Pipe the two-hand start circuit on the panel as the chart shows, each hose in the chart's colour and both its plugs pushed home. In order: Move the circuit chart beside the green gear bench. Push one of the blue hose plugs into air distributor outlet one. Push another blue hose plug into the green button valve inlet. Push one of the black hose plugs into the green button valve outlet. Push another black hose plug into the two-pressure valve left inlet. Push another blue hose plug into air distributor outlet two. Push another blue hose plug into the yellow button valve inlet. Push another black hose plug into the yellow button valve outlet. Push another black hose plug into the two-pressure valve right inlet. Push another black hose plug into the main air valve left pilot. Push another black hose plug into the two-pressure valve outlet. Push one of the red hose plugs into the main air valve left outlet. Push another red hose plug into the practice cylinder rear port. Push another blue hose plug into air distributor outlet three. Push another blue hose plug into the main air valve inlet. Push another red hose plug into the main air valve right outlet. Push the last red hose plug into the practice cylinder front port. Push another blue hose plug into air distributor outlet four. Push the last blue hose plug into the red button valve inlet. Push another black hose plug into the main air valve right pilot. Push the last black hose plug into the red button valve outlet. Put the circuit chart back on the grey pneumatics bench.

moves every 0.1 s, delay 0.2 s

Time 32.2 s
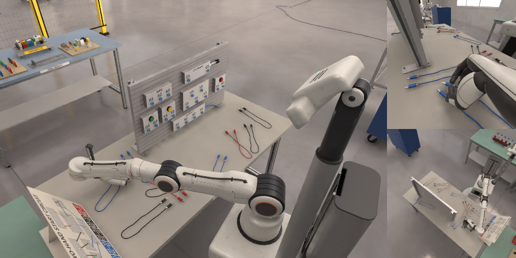C539 R415769493497584555600500506000t524552654i527578657m509562596r486557585l470557577e482698424

hold
R502493500498499500500m500502498r500502498l500501498
R504480499495496498500
R506466499491492497500
R508459498489491498500m500501499r499502499
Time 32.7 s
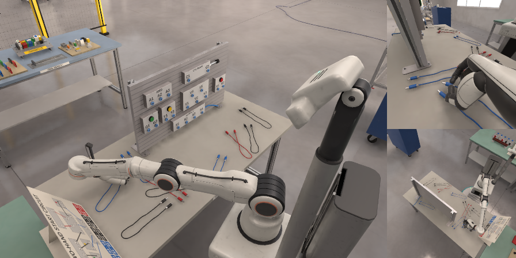C539 R415767493497584554600499507000t524552654i527578657m509562590r486559581l469559573e482696424

R510456497488491500500
R511455497488491502500
R511451497488491503500
R513449497489491505500
R514448498489491506500
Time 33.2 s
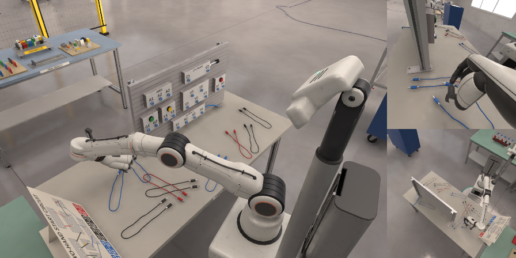C539 R418745490489593534597502525000t524552654i527578657m509564589r485561579l469559572e492656425

R515446500490491508500
R516447500490492509500
R517449501491493510500
R517448502492494511500
R519450502494495510500
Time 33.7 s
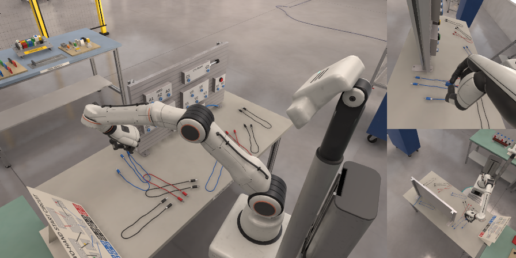C539 R425717488471595513589522539000t524552654i527578657m509564589r485561579l469559572e512630424

R520450504495495510500
R521451506495496511500
R522451507495497512500
R524453509496497511500
R526455511497498510500
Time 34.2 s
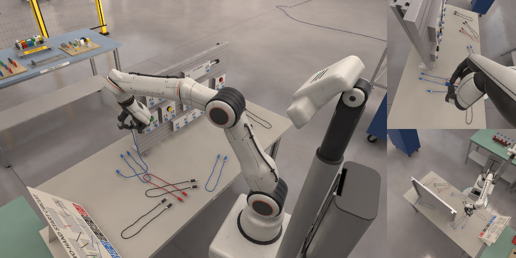C539 R434690490451587500578544544000t524552654i527578657m509564589r485561579l469559572e534616420

R528457514497499510500
R529458516497499510500
R532460520498500510500
R533464522498501509500
R535468524498501508500
